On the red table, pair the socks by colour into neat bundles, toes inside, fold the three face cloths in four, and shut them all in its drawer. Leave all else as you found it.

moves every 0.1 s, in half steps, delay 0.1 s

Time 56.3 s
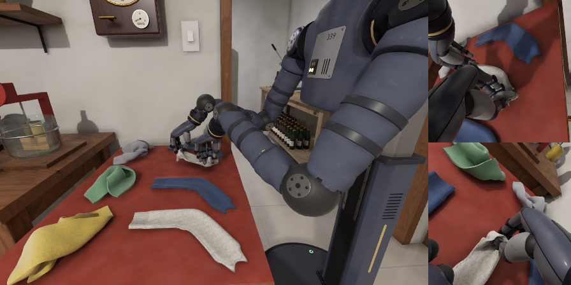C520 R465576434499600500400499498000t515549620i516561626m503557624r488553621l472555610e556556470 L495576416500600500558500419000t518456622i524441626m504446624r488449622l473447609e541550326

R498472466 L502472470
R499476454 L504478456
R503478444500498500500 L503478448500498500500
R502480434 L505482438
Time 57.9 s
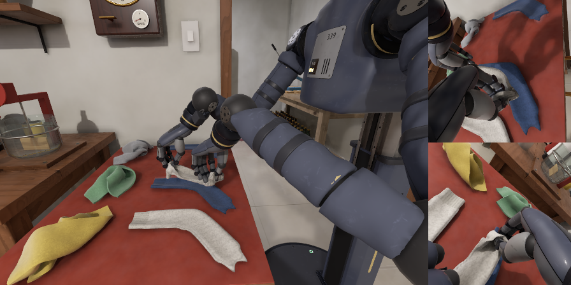C520 R467569381500600500400500492000t515549620i516561626m503557624r488553621l472555610e534548447 L499569366501600500562500421000t518456622i524441626m504446624r488449622l473447609e557540283

R509514437 L507514440498498500500
R509514439500498500500e490490464 L507516442
R507516442e477480477 L507518444500498500500
R503520446e473476479 L503520446
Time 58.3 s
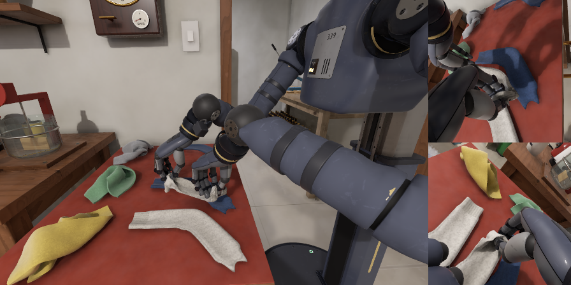C520 R469572368500600501400500491000t515549620i516561626m503557624r488553621l472555610e532546439 L500572353500600500563500422000t518456622i524441626m504446624r488449622l473447609e565534274

R501524448e475476477 L501524448
R499532450e475474477 L497532450
R495536452e475470477 L495540452
R494538458e479472477 L496540458
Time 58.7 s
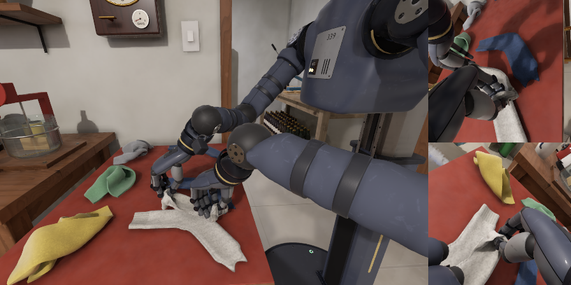C520 R469578357500600501400500491000t515549620i516561626m503557624r488553621l472555610e526540433 L500579343500600500563500422000t517456622i524441626m504446624r488449622l473447609e571529268

R494534466e483478479 L496534466
R499524476e489484485 L497524478
R499514486e492488492 L497514486
R500506494 L500508494
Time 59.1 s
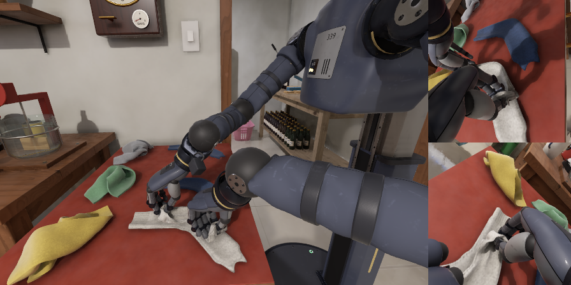C520 R468584352500600501400500491000t515549620i516561626m503557624r488553621l472555610e523536429 L499584337500600500563500422000t518456622i524441626m504446624r488449622l473447609e573527267

hold
hold
hold
R498502500t504522488i503477491m501492497 L502500500i496523490
R496502500t504519490i503479492m501494497e490490503 L504500498t501477488i496518493m500505497r500498500l499498500
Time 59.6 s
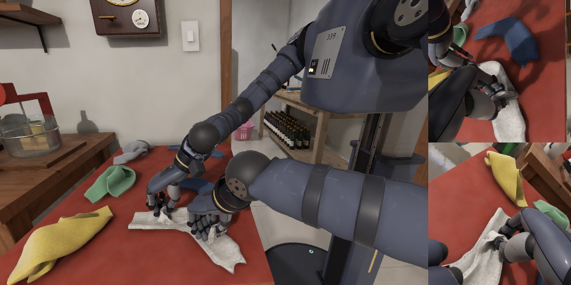C520 R468584351500600500400500491000t515549620i516561626m503557624r488553621l472555610e523536429 L499585337500600500563500422000t517456622i523441626m504446624r488449622l473447609e573527267

R494500500t503512495i504483494m501496498r500502500l500502500e486486505 L504500496t499495498i498507497m500499500r500494500l499494500
R494500500t501496502i505492498m501501500r500506500l500506500e488486503 L504500496t499509502i500500499m500495501r500492499l500492500
R494500498t500485504i504499499m500504501r500508500l500505499e490488503 Lt499514502i500496499m500492501r500490500l500492500
Rt499483504i502501499m500505501r500507500l500506500e490486503 L502500496t499513502i500498500m500494501r500495500
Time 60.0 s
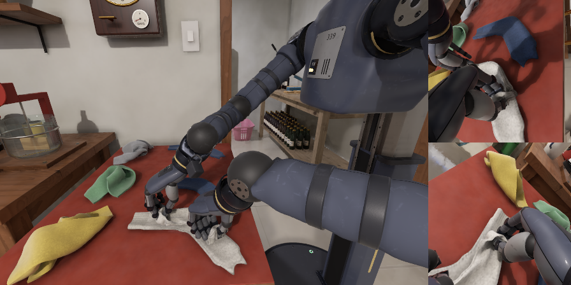C520 R466584351500600500400500491000t516543622i520559625m504558625r488558621l472559609e520533430 L500585336500600500563500422006t516462623i521441625m504441625r488441621l472439609e574527266

R496500500t499482503i501506500m500507501r500506500l500507500 L504500496t499512501i500494500m500493500r500493500l500493500
R494500500t499492501i500504500m500503500e490486503 L504500496t500505500m500496500
R494500498t500495500i500505500m500504500r500505500l500506500e488486503 L502500498t500505500i500494500m500495500r500493500l500493500
R494500500m500503500e488486503 L502500498r500496500
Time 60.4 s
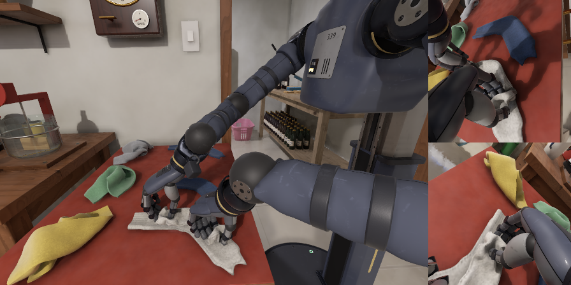C520 R465585351500600500400500491020t515528625i521564625m504564625r488564621l472566609e518530430 L500585335500600500563500422023t515472624i521435625m504435625r488434621l472432609e574526265

R494500500t500497500i500505501m500505500r500505500l500504500e490488501 L502500498t500505500i500495500m500495500r500495500l500495500
R494500500t500497500l500504500e492486500 L504500496
R494498498t500496500i500504500m500504500r500504500l500505500e492486500 L504500496t500505500i500495500m500494500r500495500l500495500
R496500498l500503500e492486500 L504500496
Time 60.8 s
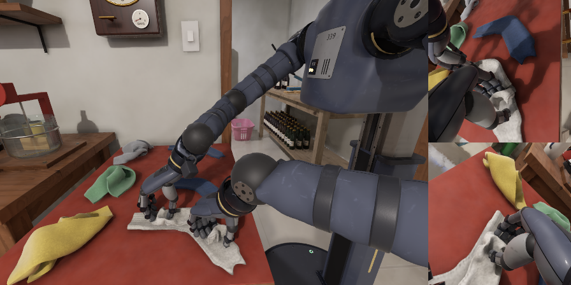C520 R464584351500600500400500491029t515525624i521569626m504569625r488569621l472572609e516527430 L501585334500600500563500422033t515477624i521429625m504429625r488429621l472427609e575525265

R496500500t500495500i500504500m500504500r500504500l500504500e492488500 Lt500505500i500495500m500495500r500495500l500495500
R494500500e492488500 L504500498m500496500
R494500500t500495500i500505500m500505500r500505500l500505500e496492500 L504500498t500506500i500494500m500495500r500495500l500495500
R494500500m500503500l500503500e498496498 L504500496t500504500i500496500
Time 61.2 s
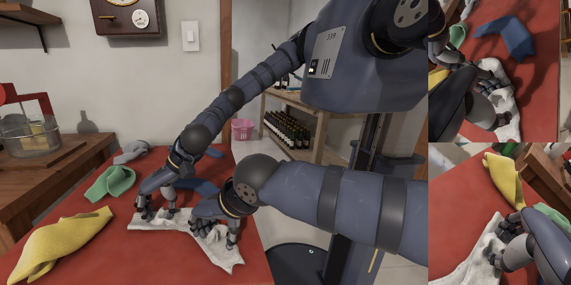C520 R463585351500600500400500491038t515520624i521573626m504573625r488574621l472576609e515525429 L501585334500600500563500422043t515482624i521424625m504424625r488424622l472422609e576524264

R494500498t500495500i500505500m500505500r500505500l500505500 Lt500506500i500495500m500495500r500494500l501495500
Rt500497500i500503500m500503500l500503500 L504500498t500503500r500496500
R496500500t500495500i500504500m500505500r500504500l500504500 L504500496t500505500i500495500m500494500r500495500l501497500
R494500500i500503500m500503500 Lm500497500l500497500
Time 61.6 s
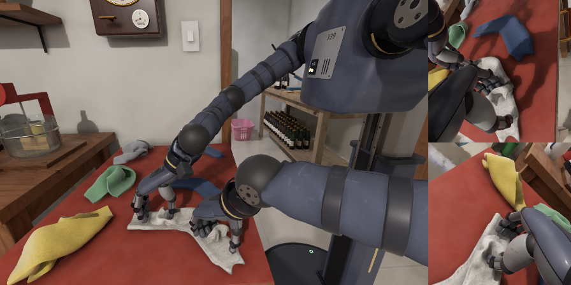C520 R462585351500600500400500491047t515516624i521578625m504578625r488579621l472581609e514525429 L502585333500600500563500422054t515487624i521419625m504419625r488418622l473416609e576523264

R494500500t500495500i500505500m500504500r500505500l500504500 L502500498t500506500i500494500m500494500r500495500l500494500
R494500500i500503500r500503500 L504500496t501503500i500497500m500497500r500497500l500496500
R494500500t500495500i500505500m500504500r500505500l501503500 L504500496t501506500i500494500m500494500r500494500l500497500
R494500500i500503500l500503500 L504500496t500503500i500497500m500497500r500497500l500498500
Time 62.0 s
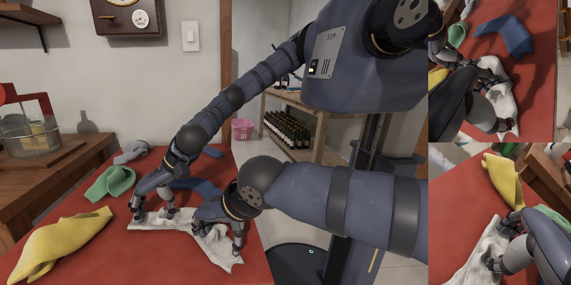C520 R461585351500600500400500491056t515511624i521583625m504582625r488583621l472585609e514524428 L503585332500600500563500422064t515493624i521413625m504414625r487413622l473411609e577522263

R494500500t500495500i500505500m500505500r500505500l501502500 Lt500506500i500494500m500494500r500494500l500495498
R496500500 L502500498
R498500500l500502500
L502500500
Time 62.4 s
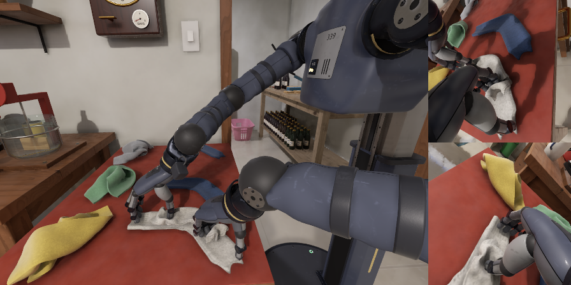C520 R460585351500600500400500491065t514507624i521587625m504587625r488588621l473588609e514524428 L503585332500600500563500422075t515498624i522408625m504408625r487407622l473410609e577522263

Rl500502500
R500500500
hold
hold
R500490500e494490504 L500490500
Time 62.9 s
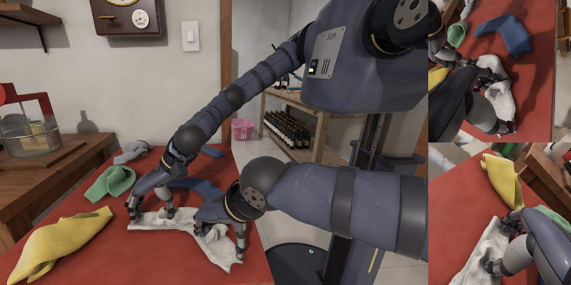C520 R460585351500600500400500491066t515506624i521587625m504587625r488588621l473588610e514524428 L503585332500600500563500422076t515498624i522408625m504408625r487407622l473410609e577522263

R500478500e486478507 L502478498
R502460504e481472515 L504462496
R502450508e481472523 L504452496
R505450516500498500500 L506454492
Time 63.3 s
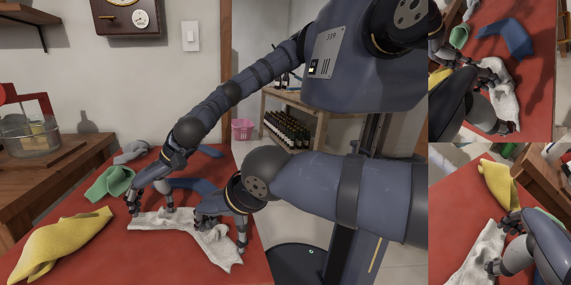C520 R460577351499600500400500491066t515506624i521587625m504587625r488588621l473588610e511519430 L504578331500600500563500423076t515498624i522408625m504408625r487407622l473410609e577518260

R505458526 L507462488500498500500
R504464540500498500500 L509470481
R505468554500496500500 L511474477500496500500
R508472568500494498500 L511478473500494500500
